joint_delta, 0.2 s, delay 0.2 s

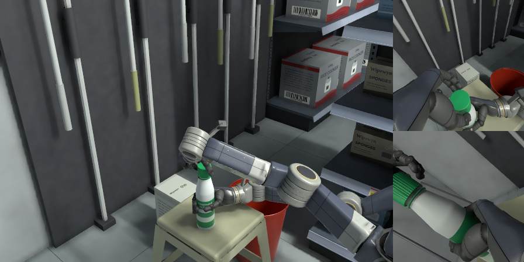R joints -27 67 22 18 79 -43 -9, 678 243 566, -18 98 4, 98 18 1, 21, tips 14 22 122, 21 63 124, 4 54 124, -12 59 120, -28 74 109. L joints -2 107 74 31 -42 -96 -26, 683 213 701, -11 -41 -90, -96 26 -1, 53, tips 15 -13 124, 23 -81 126, 6 -81 125, -10 -40 66, -21 -39 60. Torso joints 66. Camera -23 996 1415, 60 -64 -48, -74 -67 -2

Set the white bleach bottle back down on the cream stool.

R500500497502497501504485t501530492i499483494m500494497r500496499l501498500 L498499499507499496497486t499493500i500508500m500508500r500500499l499500500
